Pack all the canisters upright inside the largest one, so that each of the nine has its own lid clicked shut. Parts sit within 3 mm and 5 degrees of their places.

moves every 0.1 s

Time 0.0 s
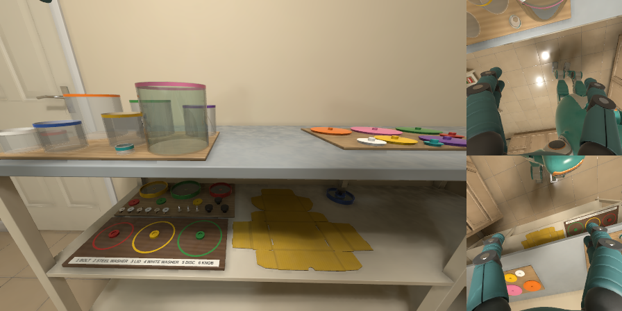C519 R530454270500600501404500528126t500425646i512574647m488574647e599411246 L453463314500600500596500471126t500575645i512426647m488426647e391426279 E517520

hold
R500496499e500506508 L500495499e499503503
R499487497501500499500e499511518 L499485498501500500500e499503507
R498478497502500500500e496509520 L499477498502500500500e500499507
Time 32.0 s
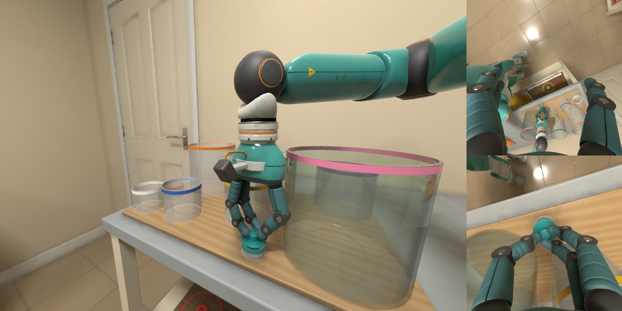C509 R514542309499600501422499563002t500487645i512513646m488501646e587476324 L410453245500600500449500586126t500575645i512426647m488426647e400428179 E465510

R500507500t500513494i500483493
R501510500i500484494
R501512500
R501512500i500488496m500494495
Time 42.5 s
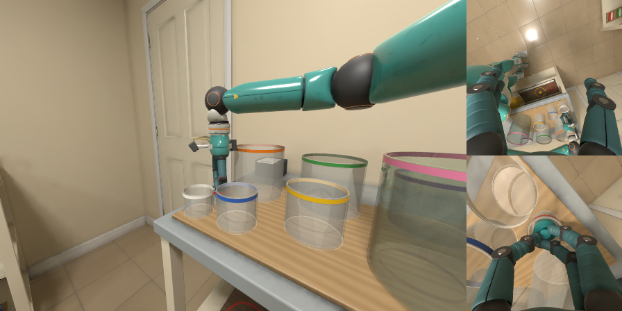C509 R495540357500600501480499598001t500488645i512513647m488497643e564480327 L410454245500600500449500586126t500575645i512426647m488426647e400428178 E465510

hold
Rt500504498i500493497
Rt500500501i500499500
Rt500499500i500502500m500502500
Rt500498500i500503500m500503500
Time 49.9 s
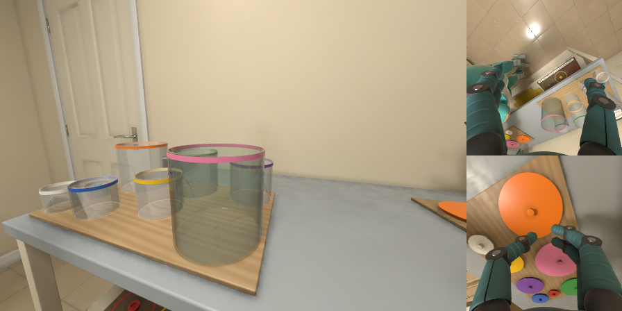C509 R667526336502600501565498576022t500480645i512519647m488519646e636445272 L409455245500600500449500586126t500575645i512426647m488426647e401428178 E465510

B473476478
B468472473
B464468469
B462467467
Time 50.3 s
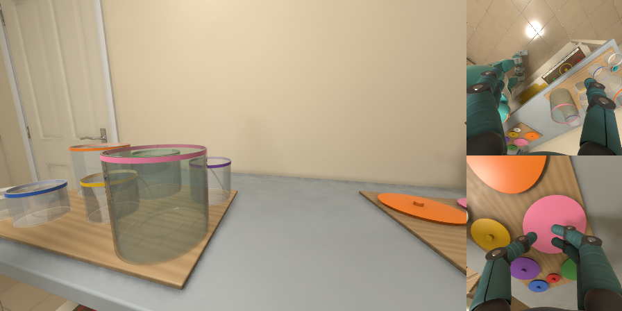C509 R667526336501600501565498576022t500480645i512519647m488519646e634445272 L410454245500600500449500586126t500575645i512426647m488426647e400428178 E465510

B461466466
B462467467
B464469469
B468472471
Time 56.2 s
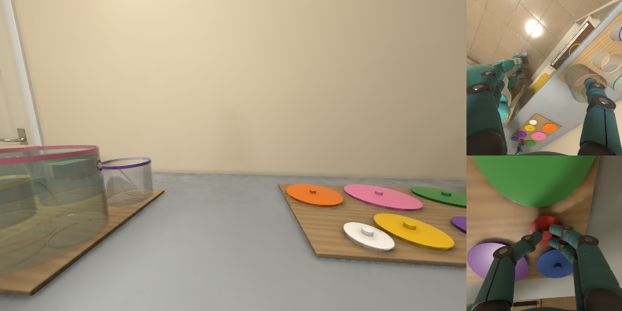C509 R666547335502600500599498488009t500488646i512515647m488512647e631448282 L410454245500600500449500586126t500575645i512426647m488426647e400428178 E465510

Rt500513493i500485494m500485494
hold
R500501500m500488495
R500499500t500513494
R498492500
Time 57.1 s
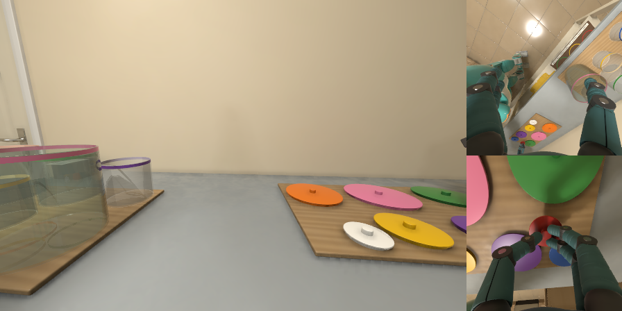C509 R655537336502600500599498487006t500489645i512513646m488510646e632443276 L410454245500600500449500586126t500575645i512426647m488426647e400428179 E465510

R443481510500503500500
R439482510
R439483510500502500500
R439483510500503500500
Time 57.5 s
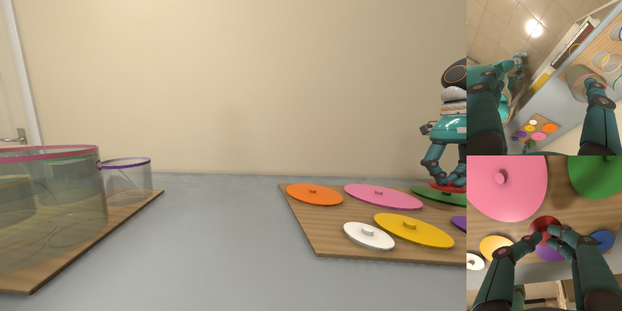C509 R633530340503600500599497485006t500489645i512513646m488510646e630438273 L410454245500600500449500586126t500575645i512426647m488426647e400428178 E465510

R439484510
R438484511499502501500e499506513
R438484511500503501500e498510517
R438484510500503500500
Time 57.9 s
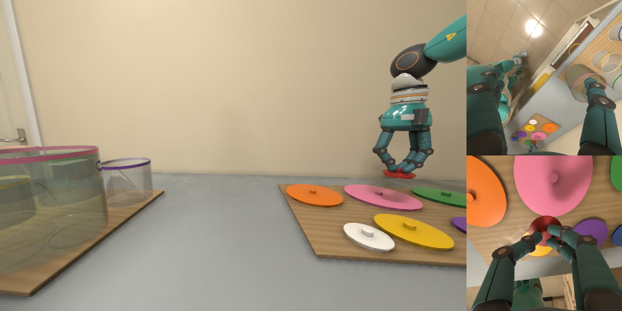C509 R603522344502600500598498481006t500489645i512513646m488510646e629440278 L410454245500600500449500586126t500575645i512426647m488426647e400428178 E465510

R437486509
R438485510500502501500
R437485510500503501500
R437486509500503500500
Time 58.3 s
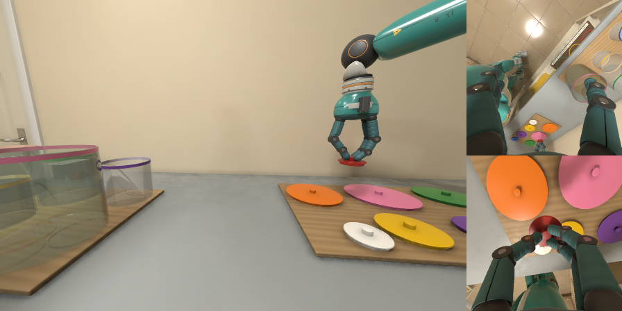C509 R576515348502600499597498477006t500489645i512513646m488510646e625447291 L410454245500600500449500586126t500575645i512426647m488426647e400428178 E465510

R437486510500502500500
R437486510500502500500
R437486509500502500500e461524541
R437487508500502500500e455517537
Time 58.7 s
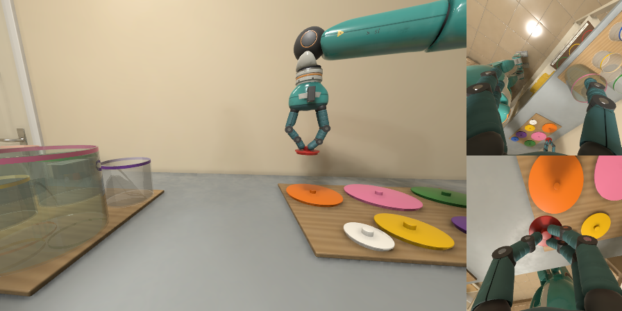C509 R548509352502600499597498475006t500489645i512513646m488510646e611460310 L410454245499600500449500586126t500575645i512426647m488426647e400428178 E465510

R437487508501502500500
R437489508500502500500
R437487508500502500500
R437488508500502500500e440495518
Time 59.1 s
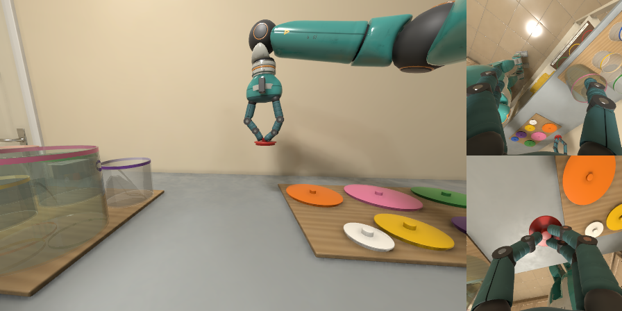C509 R525504355502600499596497472006t500489645i512513646m488510646e588464322 L410454245500600500449500586126t500575645i512426647m488426647e400428178 E465510

R439488508501502500500e442487511
R445489507501502500500e447485505
R454490506501502501500
R465493504
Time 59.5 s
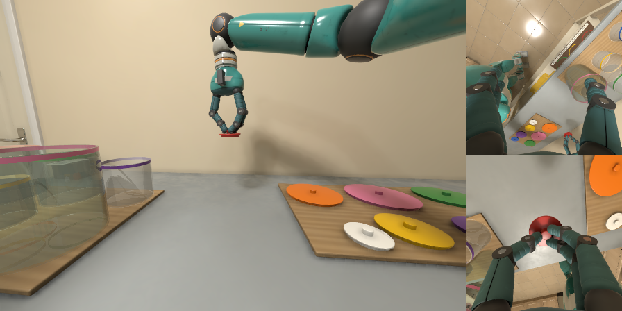C509 R501499358502600499595497469006t500489645i512513646m488510646e564459325 L410454245500600500449500586126t500575645i512426647m488426647e400428178 E465510

R477496503
R487498502
R495499501500501500500
hold
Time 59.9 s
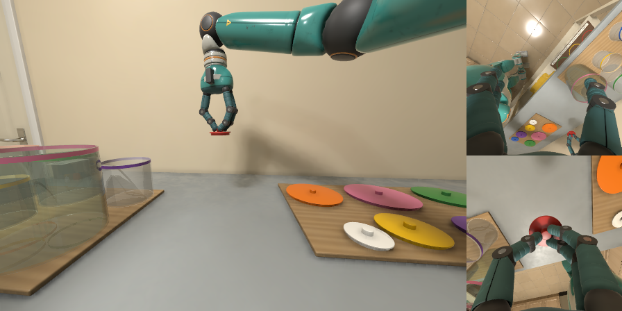C509 R494498359502600499595498468006t500489645i512513646m488510646e556458325 L410454245500600500449500586126t500575645i512426647m488426647e400428178 E465510

hold
hold
B502502502
B507507507
B515515514
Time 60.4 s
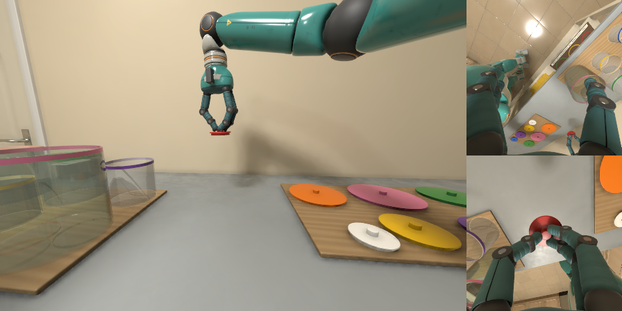C509 R494498359502600499595498468006t500489645i512513646m488510646e556458325 L410454245499600500449499586126t500575645i512426647m488426647e399428178 E465510

B522523521
B527529527
B530532530
B531533531
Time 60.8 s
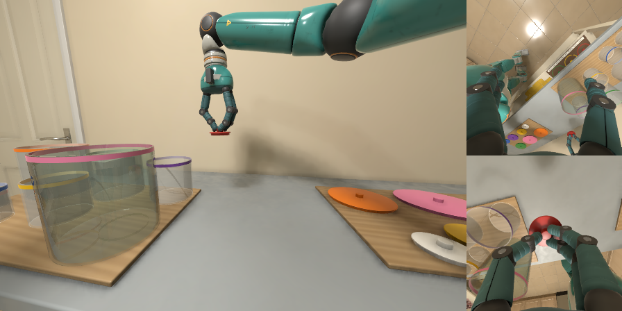C509 R494498359502600499595498468006t500489645i512513646m488510646e560458324 L410454245500600500449500586126t500575645i512426647m488426647e402428179 E465510

B529531529
B526528526
B521522521
B514515514
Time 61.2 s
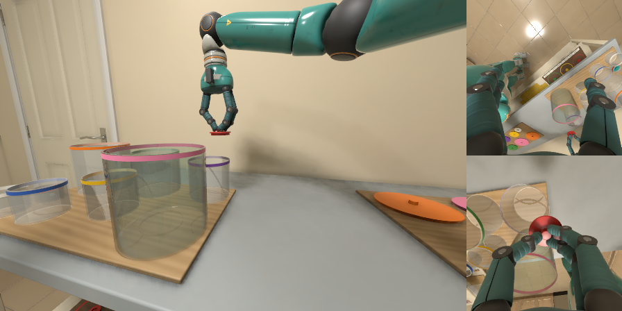C509 R494498359502600499595497468006t500489645i512513646m488510646e559458325 L409454245500600500449500586126t500575645i512426647m488426647e401428179 E465510

B507507507
B506504505
B514509511
B525518521
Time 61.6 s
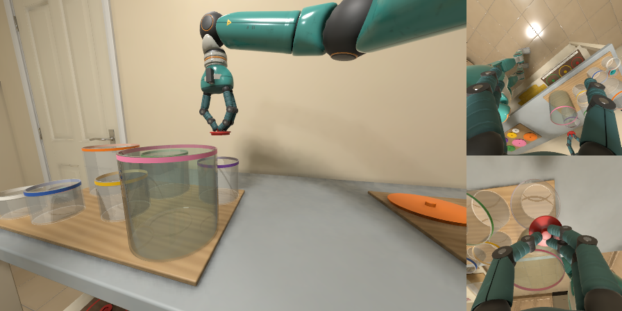C509 R494497359501600499595499468006t500489645i512513646m488510646e557458325 L410453245499600500449499586126t500575645i512426647m488426647e399428179 E465510

B536527530
B542531534
B544532535
B540530533
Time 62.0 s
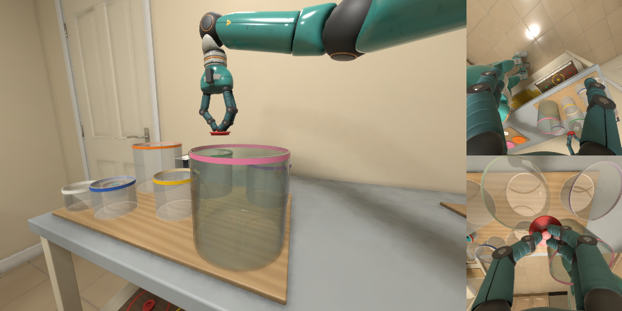C509 R494498359502600499595498468006t500489645i512513646m488510646e561458323 L410454245500600500449500586126t500575645i512426647m488426647e402428179 E465510

B533525528
B523517520
B512508510
B508504506
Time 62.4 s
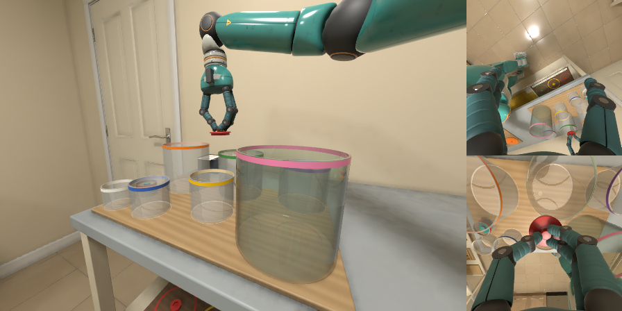C509 R494498359503600499595497468006t500489645i512513646m488510646e558458325 L409454245500600500449500586126t500575645i512426647m488426647e401428178 E465510

B515507511
B529514521
B542521531
B549525536
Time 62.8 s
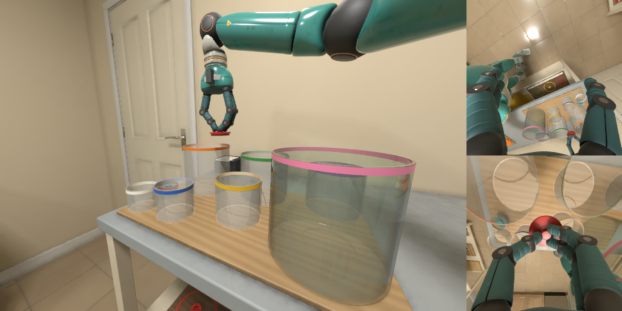C509 R494498359502600499595498468006t500489645i512513646m488510646e561458323 L410454245499600500449500586126t500575645i512426647m488426647e402428178 E465510

B551526537
B546523534
B537518528
B524512518
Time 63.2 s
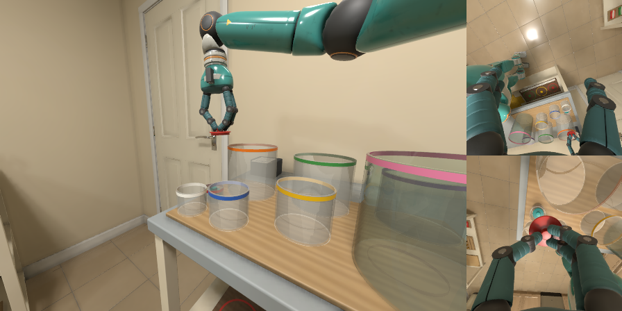C509 R494498359502600499595498468006t500489645i512513646m488510646e557458325 L410454245500600500449500586126t500575645i512426647m488426647e400428178 E465510

B510505508
hold
hold
Rm500487494
